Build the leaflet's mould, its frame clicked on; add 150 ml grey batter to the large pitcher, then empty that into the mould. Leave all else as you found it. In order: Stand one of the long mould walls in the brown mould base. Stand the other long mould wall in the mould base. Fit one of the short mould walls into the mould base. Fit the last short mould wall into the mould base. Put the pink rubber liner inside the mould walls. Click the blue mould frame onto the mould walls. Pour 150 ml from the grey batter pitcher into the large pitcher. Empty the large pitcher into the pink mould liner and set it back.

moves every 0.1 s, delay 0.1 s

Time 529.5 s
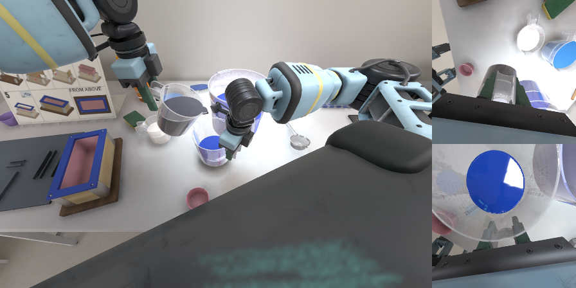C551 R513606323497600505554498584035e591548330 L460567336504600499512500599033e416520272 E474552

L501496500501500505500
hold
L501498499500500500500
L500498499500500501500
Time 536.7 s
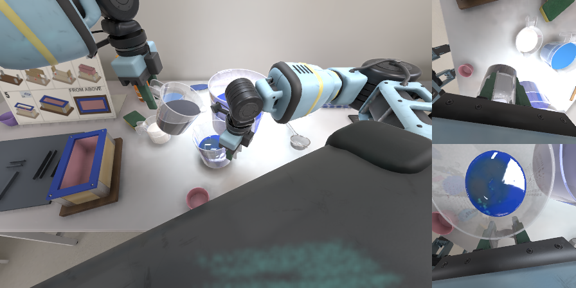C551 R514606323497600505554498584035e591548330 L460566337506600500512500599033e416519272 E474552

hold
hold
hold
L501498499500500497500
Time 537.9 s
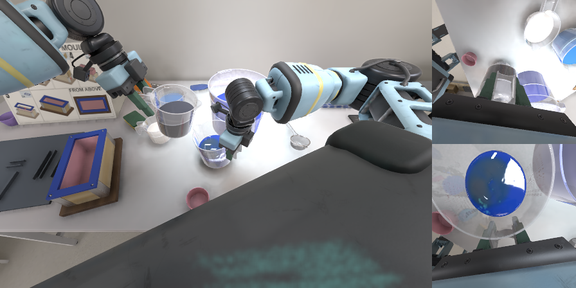C551 R514606323497600505554498584035e592548330 L456572334541591495511500599033e401532267 E474552

L478528493499500489500
L480536494499500492500e482525488
L483543495499500494500e488525490
L486545496e492526492
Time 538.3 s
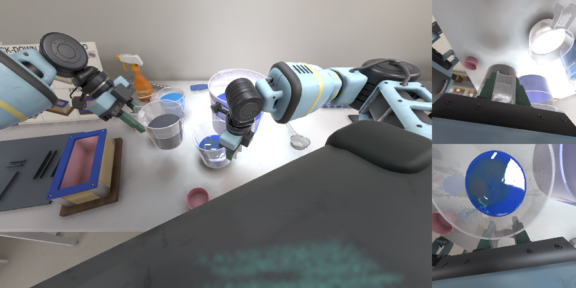C551 R514606323497600505554498584035e592548330 L448588331552585494511500599033e393544262 E474552

L486546497500500498500e495526494
L488543497e497523496
L491536498e499519497
L495528498e500515498
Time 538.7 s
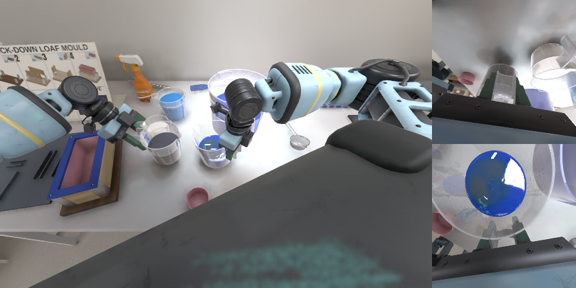C551 R514606323497600505554498584035e591548330 L442607330553585494511500599033e392554260 E474552

L497519498
L498510499
L500506500500500500521
hold
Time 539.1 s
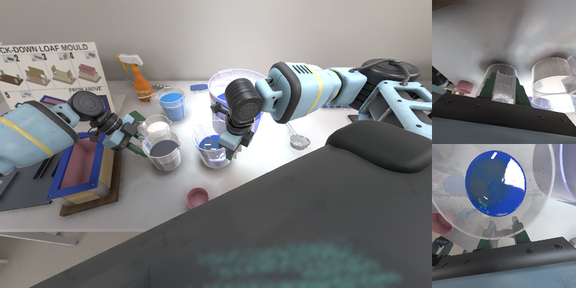C551 R514606323497600505554498584035e591548330 L442613330552585494511500599043e392557259 E474552

hold
hold
hold
hold
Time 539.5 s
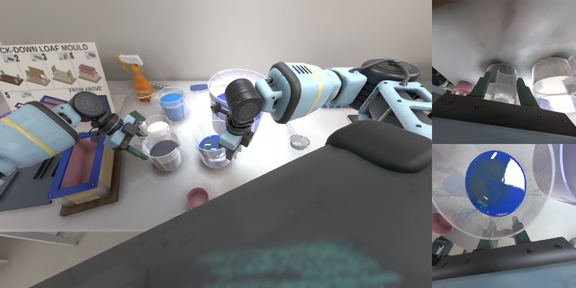C551 R514606323497600505554498584035e591548330 L442614330553585494511500599054e392557259 E474552

R499492499501501501500 L497496499
R499485499501502501500 L494491500
R497479498501504501500 L490483500
R497475496501507501500 L485478499
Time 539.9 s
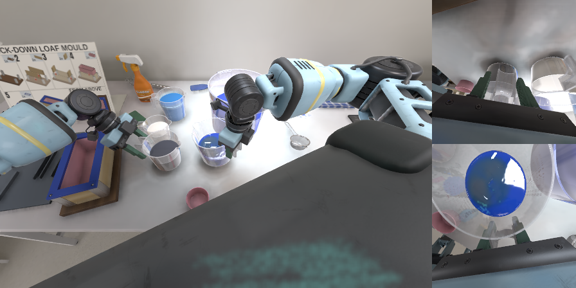C551 R513601322498600505557497582035e591546330 L439610330553585494511500599054e391556259 E474552

R495471494501510501500 L479473498
R494470493501512501500 L473470495500500500503
R493470493500513501500 L468467491
R492472493499514501500 L466467487500501499503e485481486
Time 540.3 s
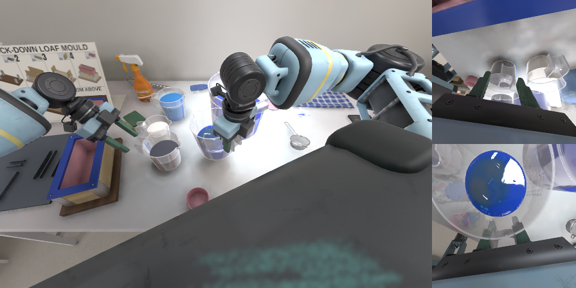C551 R511589319499600505571497571035e587541332 L428597328553585494511500599057e386550255 E474552

R492472493499514500500 L468470487
R492472493499514499500 L471474488500500500500
R492474493499514499500 L478481491
R492475494499514500500e487483501 L485487494
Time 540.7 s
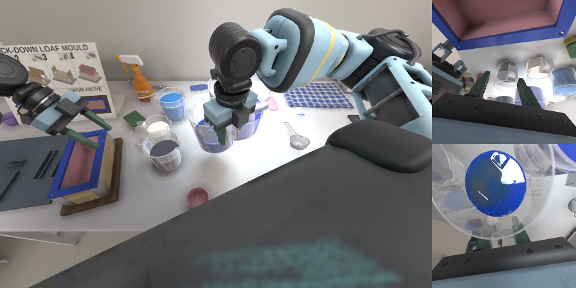C551 R508578316503600501584497554035e580535333 L415586324553585494511499599059e381544250 E474552

R493478495499512500500e491486501 L493494497
R494482497499509500500e491488500 L499497499
R495488498500507501500
R497492499500504501500
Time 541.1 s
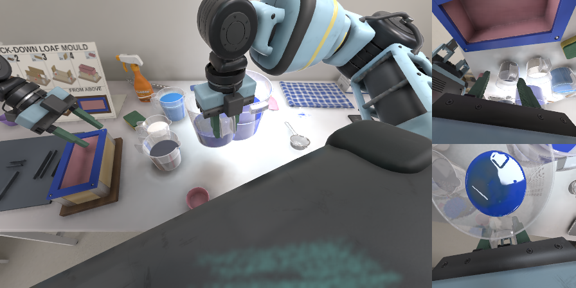C551 R505570315503600498592498540035e577530333 L414584323553585494512500599059e380543249 E474552

hold
R499498500
R499498500502500500500
R500498500
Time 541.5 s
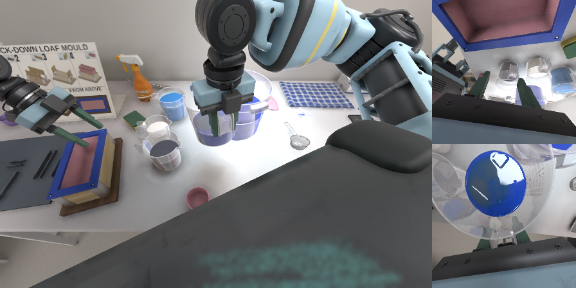C551 R505570314503600498592498539035e576530333 L414584323553585494512500599059e380543249 E474552

hold
B502503501
B504508504
B507515507
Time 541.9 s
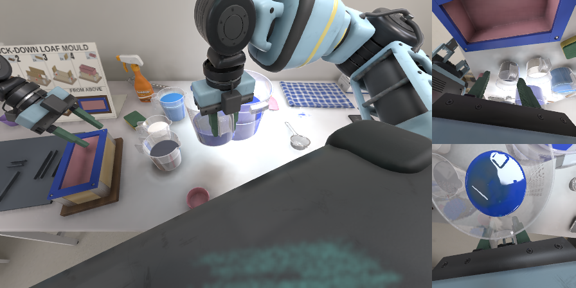C551 R505570315503600498592498539035e576529333 L413584323553585494512500599059e379543249 E474552

B510520510
B513525512
B515529513
L499500500 B516532515
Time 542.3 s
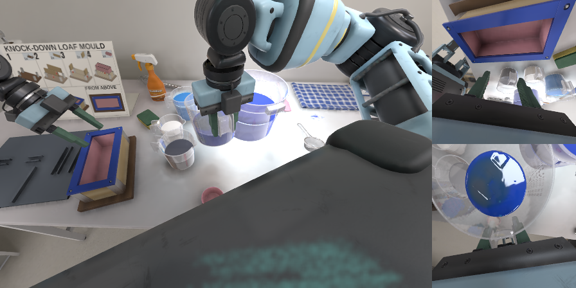C551 R505570315503600498592498539035e576529333 L414584323553585494512500599059e380543249 E474552

B517534516
B517535517
B517536517
B517535516
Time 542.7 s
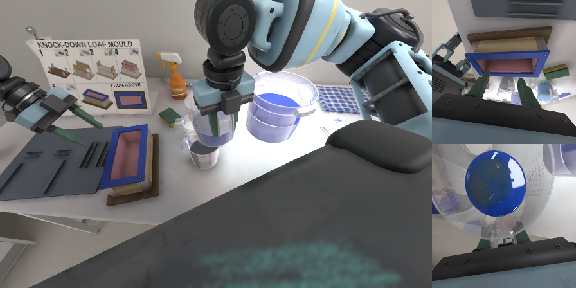C551 R505570315504600498592498539035e577529333 L413584323553585494512500599059e380543249 E474552

B517533515
B515530514
B513526513
B511521511
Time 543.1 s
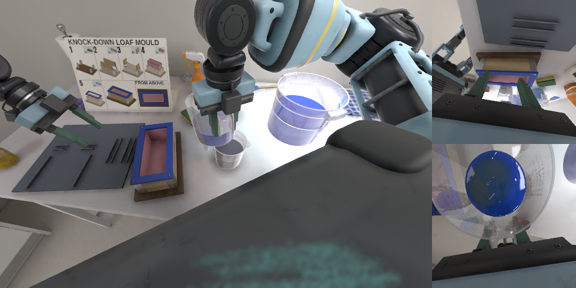C551 R505570315504600498592497539035e577529333 L414584323553585494512500599059e381543249 E474552

B508516508
B505511505
B503506502
hold
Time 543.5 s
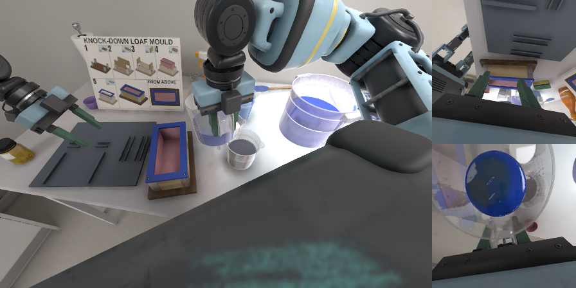C551 R505570315504600498592497539035e577529333 L414584323553585494512500599059e381543249 E474552

hold
hold
hold
hold
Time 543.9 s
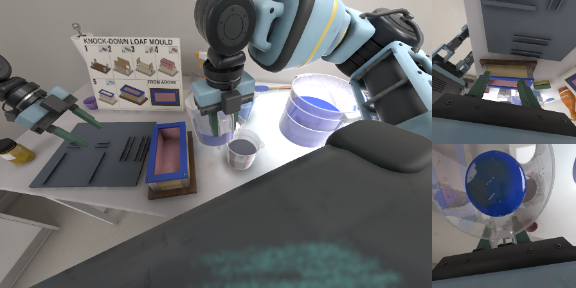C551 R505570315503600498592498539035e576529333 L413584323553585494512500599059e380543249 E474552

hold
hold
R495498497501502500500
R489499493501504500500
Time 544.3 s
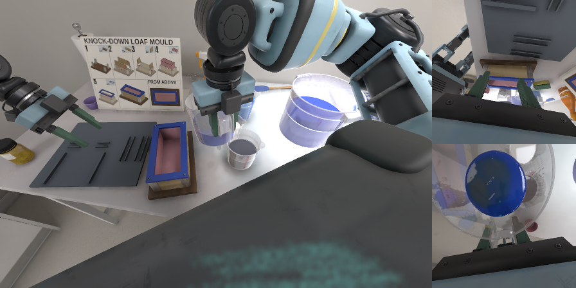C551 R504570314504600498593497538035e575529334 L413584323553585494512500599059e380543249 E474552

R480499490502507501500
R473499487502510501500
R466500482501513501500
R460500479501515501500
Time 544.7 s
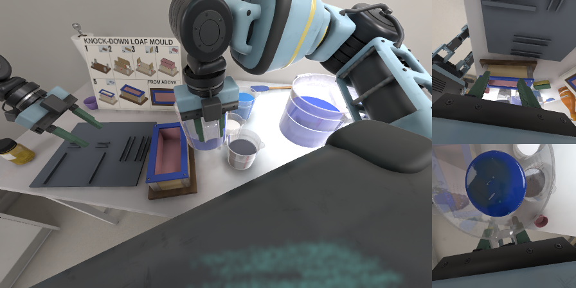C551 R493571308503600498597497524035e563528335 L413584323553585494512500599059e380543249 E474552

R455499478500517501500
R453498478499518501500e453492494
R454498478497517501500e456493492
R455497478496517501500e459495490
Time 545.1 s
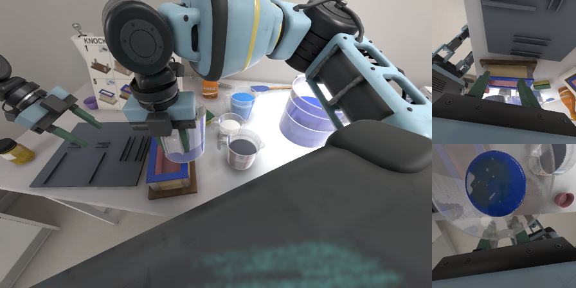C551 R473571298502600493600498498035e542525332 L414584323553585494512500599059e380543249 E474552

R456496480494517502500e463498489
R457495481494516503500e467499488
R459497483493516502500e470502489
R461498485494515502500e472503489
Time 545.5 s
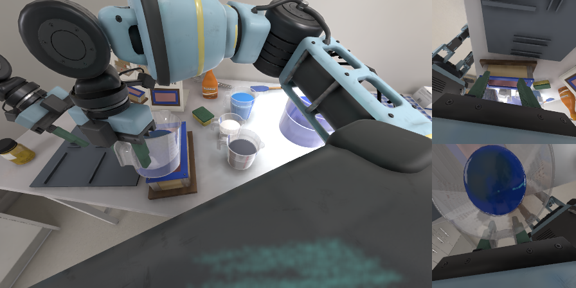C551 R454570290497598482596498473035e527526328 L413584323553585494512500599059e380543249 E474552

R466500488495513503500e478503491
R473500490496510503500e484502492
R482501494498507502500e488502494
R488501496499505501500e492500495
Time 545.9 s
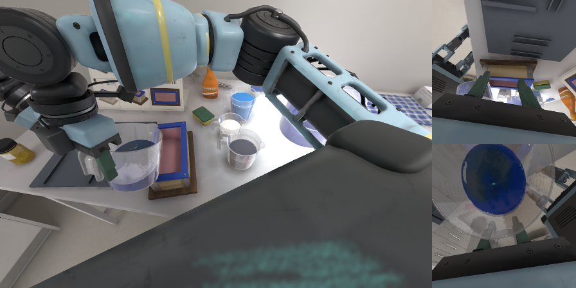C551 R442570285490596476591499458035e519527324 L413584323553585494512500599059e380543249 E474552

R494501498500503500500e495499497
Re498498499
hold
hold
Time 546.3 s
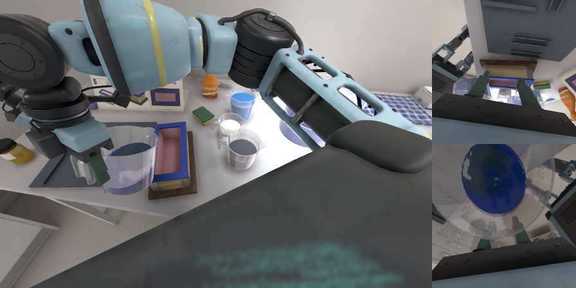C551 R440571284489596475589499455035e518528324 L414584322553585494512500599059e380543249 E474552

hold
R500499501500500499500
R500499501
hold
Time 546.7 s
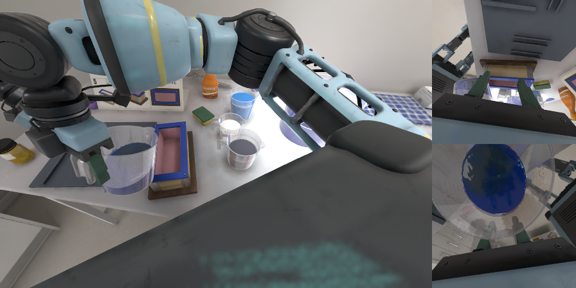C551 R440571285489596475589498455035e518528324 L414584322553585494512500599059e380543249 E474552

hold
hold
hold
hold
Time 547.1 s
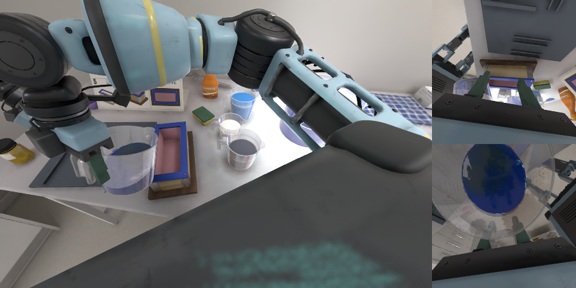C551 R440571284489596475589499455035e518528324 L414584322553585494512500599059e380543249 E474552

hold
hold
hold
hold
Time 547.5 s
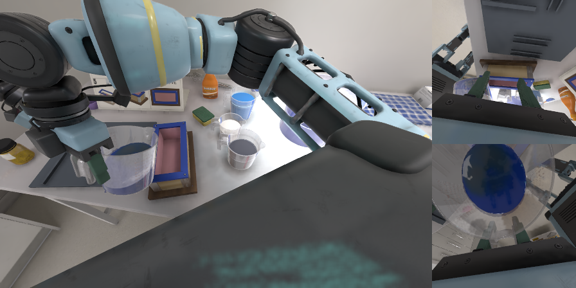C551 R440571284489596475589499455035e518528324 L414584322553585494512500599059e380543249 E474552

hold
hold
hold
hold
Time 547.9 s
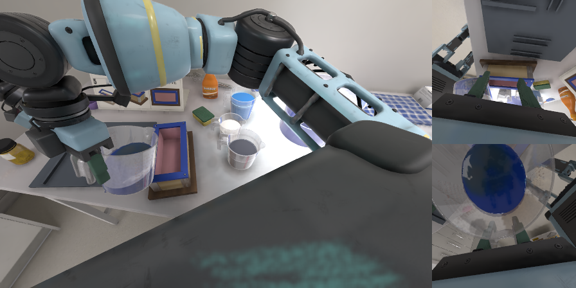C551 R440571285489596475589499455035e518528324 L414584322553585494512500599059e380543249 E474552

hold
hold
hold
hold
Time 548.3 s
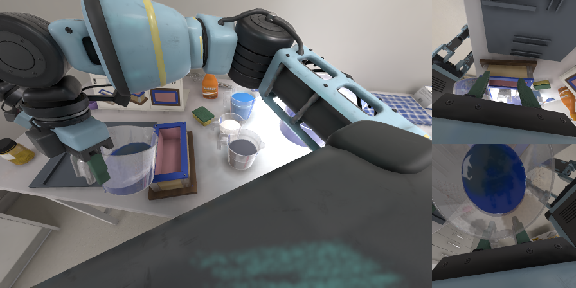C551 R440571285489596475589499455035e518528324 L414584322553585494512500599059e380543249 E474552

hold
hold
hold
hold
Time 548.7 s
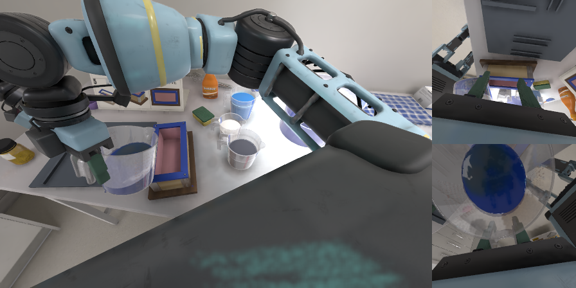C551 R440571285489596475589499455035e518528324 L414584322553585494512500599059e380543249 E474552

hold
hold
R502497499500500500500
R503496498498500501500
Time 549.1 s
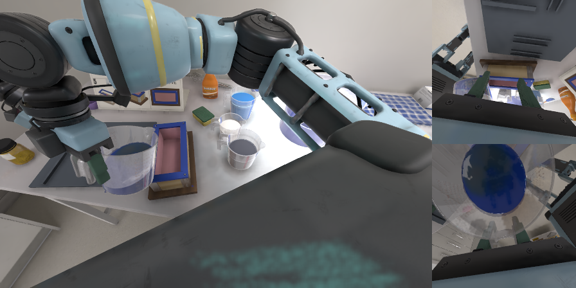C551 R440571284489596474590499455035e519528324 L414584322553585494512500599059e380543249 E474552

R504495499496500503500
R504494500495501504500
R504493501493501504500
R505492501491500505500
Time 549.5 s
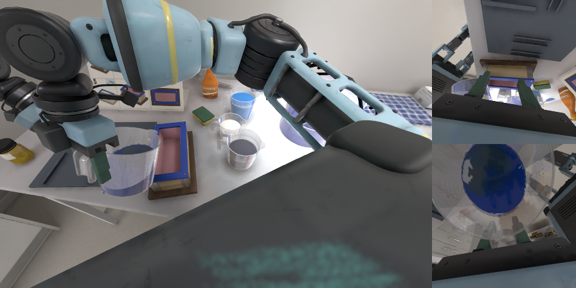C551 R442569284483592466589500455035e523531327 L414584322553585494512500599059e380543249 E474552

R505493502491500505500
R505493502491500505500
R505494503491500505500
R503494505492500505500e514511506
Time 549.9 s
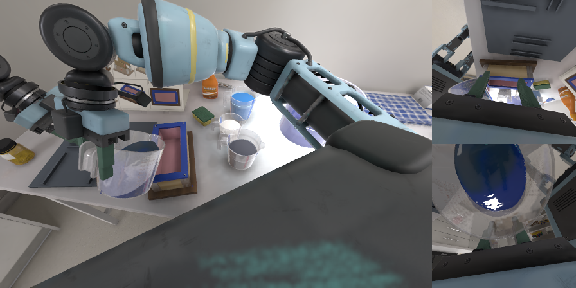C551 R444566285475584452589501455035e530538331 L414584322553585494512500599059e380543249 E474552

R503496505492500503500e512510504
R503496505493500503500e510510503
R503497504494500503500e509510503
R502498504496500502500e507508502
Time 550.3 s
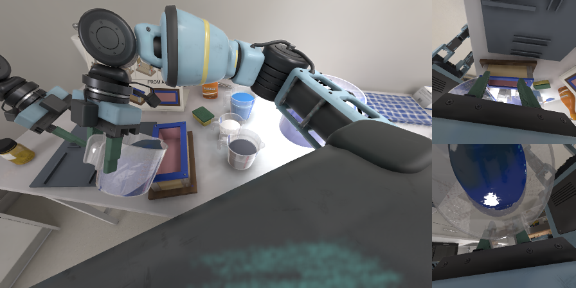C551 R445565287471577443589500455035e534543332 L413584323553585494512500599059e380543249 E474552

R501498503497500502500e505505501
R501498502498500501500e504503501
R502500501498500501500e503503501
R501499502498500501500e503502501
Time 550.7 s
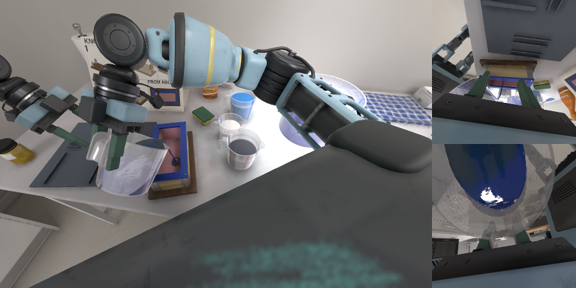C551 R445565288469573439589500454035e536545333 L414584323553585494512500599059e380543249 E474552

Re502501500
R501499501499500500500
R501498501499500501500
R501499502498500501500
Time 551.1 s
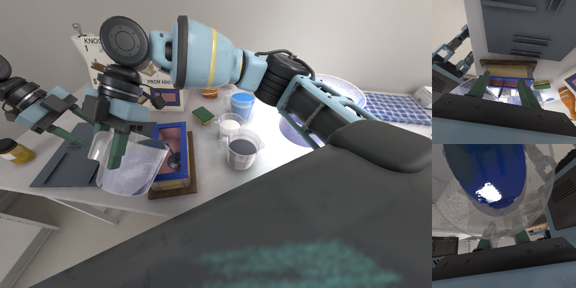C551 R445565289468571438589501455035e537547333 L413584323553585494512500599059e380543249 E474552

hold
R501499502499500500500
R501498502499500501500
R501498502499500501500
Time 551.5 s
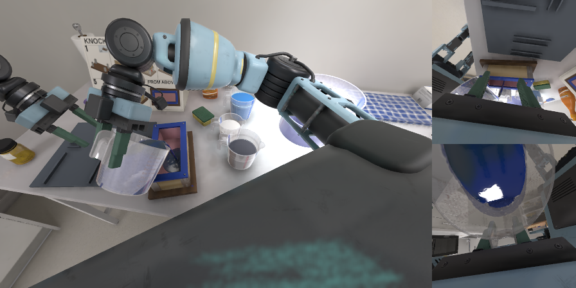C551 R446565289467569436589500455035e538548333 L413584323553585494512500599059e380543249 E474552

R502499501499500501500
R501499501498500501500
R501499501
R501499502499500500500
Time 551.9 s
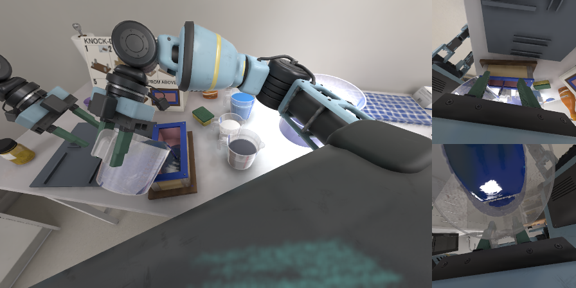C551 R446565290466567434589501455035e539550333 L413584323553585494512500599059e380543249 E474552

R501499502499500501500
R501499502498500501500
R501498501
R501498501499500501500
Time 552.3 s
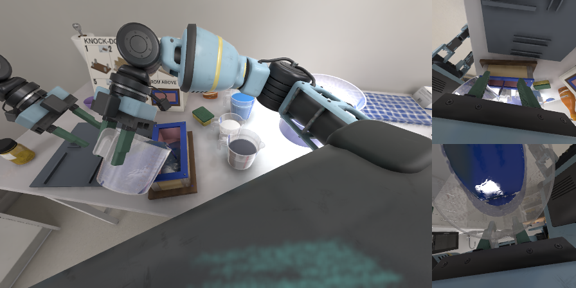C551 R446565291465565432589500455035e539551333 L413584323553585494512500599059e380543249 E474552

R501498502498500501500
R502499502
R502499502499500501500
R501499502498500501500
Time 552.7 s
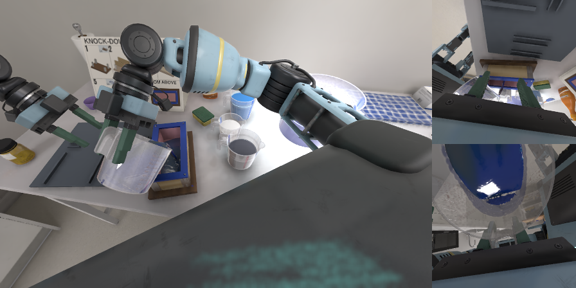C551 R447565291464563431589501455035e540552334 L413584323553585494512500599059e380543249 E474552

R501499502498500501500
R501499502498499501500
hold
R501499501498500501500
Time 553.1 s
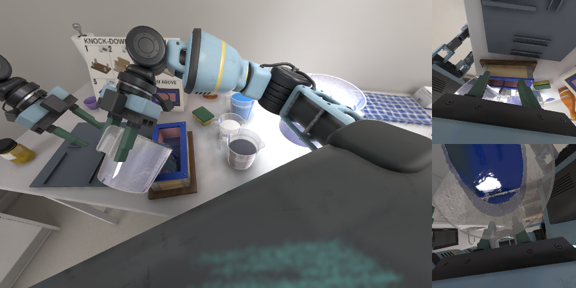C551 R447565292464560429589500455035e541554333 L413584323553585494512500599059e380543249 E474552

R502498502
R502499503498500501500
R501499502498500501500
R501500502498500501500
